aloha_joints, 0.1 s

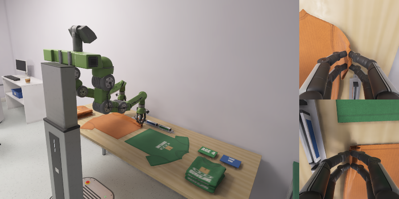R joints -5 -3 65 38 136 125 -38, 544 -159 45, 0 0 -100, -100 2 0, 0, tips 18 -4 147, 18 11 146, -18 11 147, -18 -4 147. L joints -3 25 34 47 129 135 -49, 619 171 86, 0 0 -100, 100 -2 0, 0, tips 18 4 148, 18 -11 147, -18 -10 147, -18 5 147. Torso joints 707. Base. Camera -661 -1125 733, 77 57 -29, 60 -79 6
[-0.050, 0.436, 0.602, 0.822, 2.255, 2.363, -0.853, 0.00, 0.018, 0.004, 0.148, 0.018, -0.011, 0.147, -0.018, -0.010, 0.147, -0.018, 0.005, 0.147, -0.084, -0.052, 1.135, 0.667, 2.376, 2.178, -0.658, 0.00, 0.018, -0.004, 0.147, 0.018, 0.011, 0.146, -0.018, 0.011, 0.147, -0.018, -0.004, 0.147, 0.707, 0.000, 0.000, 0.000]

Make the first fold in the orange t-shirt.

[-0.051, 0.381, 0.655, 0.858, 2.231, 2.398, -0.877, 0.00, 0.018, -0.024, 0.130, 0.018, 0.027, 0.123, -0.018, 0.027, 0.123, -0.018, -0.033, 0.120, -0.084, -0.085, 1.156, 0.694, 2.375, 2.176, -0.657, 0.00, 0.018, 0.023, 0.130, 0.018, -0.026, 0.123, -0.018, -0.026, 0.123, -0.018, 0.032, 0.121, 0.707, 0.000, 0.000, 0.000]
